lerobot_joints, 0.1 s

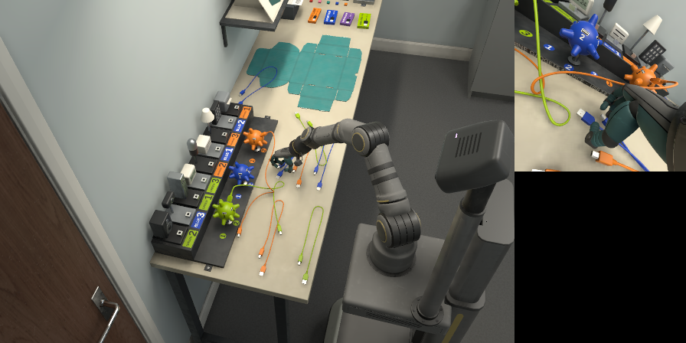R joints 58 47 17 89 40 22 -66, 493 -308 24, 4 16 -99, 96 -26 0, 16, tips 14 19 90, 14 59 91, 6 36 63. Torso joints 576. Base. Camera 137 869 1491, 23 -60 -77, -96 -28 -7
{"j1.pos": 58.0, "j2.pos": 47.3, "j3.pos": 17.0, "j4.pos": 89.4, "j5.pos": 40.4, "j6.pos": 22.2, "j7.pos": -65.6, "grip.pos": 20, "thumb_x.pos": 13.8, "thumb_y.pos": 19.3, "thumb_z.pos": 90.3, "index_x.pos": 14.2, "index_y.pos": 58.8, "index_z.pos": 91.1, "middle_x.pos": 5.5, "middle_y.pos": 36.5, "middle_z.pos": 62.5, "t1.pos": 575.8, "forward.pos": 0.0, "left.pos": 0.0, "turn_left.pos": 0.0}

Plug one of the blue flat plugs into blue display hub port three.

{"j1.pos": 59.2, "j2.pos": 50.9, "j3.pos": 19.0, "j4.pos": 89.1, "j5.pos": 41.1, "j6.pos": 19.2, "j7.pos": -68.4, "grip.pos": 20, "thumb_x.pos": 14.5, "thumb_y.pos": 19.0, "thumb_z.pos": 90.5, "index_x.pos": 13.9, "index_y.pos": 58.4, "index_z.pos": 91.3, "middle_x.pos": 5.5, "middle_y.pos": 37.1, "middle_z.pos": 62.5, "t1.pos": 575.8, "forward.pos": -0.1, "left.pos": 0.1, "turn_left.pos": 0.0}
